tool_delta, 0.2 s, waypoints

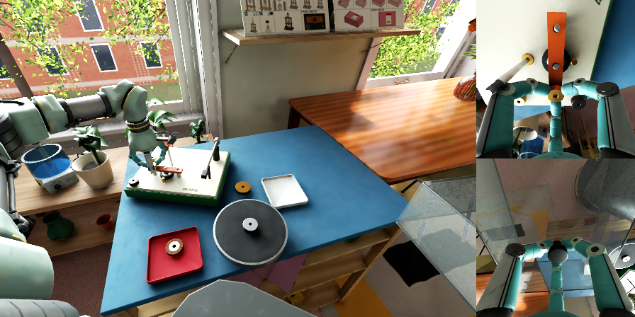R 455 230 119, 0 100 0, -91 0 41, 15, tips 0 -13 144, 14 10 144, -13 10 145. L -283 454 529, 0 100 0, 39 0 -92, 20, tips 0 18 132, 16 -9 132, -16 -9 132. Base. Head 24 38. Camera 532, 0 62 79, 100 0 0

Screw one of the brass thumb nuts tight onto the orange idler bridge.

R500500498500500500526t503528480i453475438m545477447 L500500499500500500485t500496497i495502497m505503497 B500500499 E497500
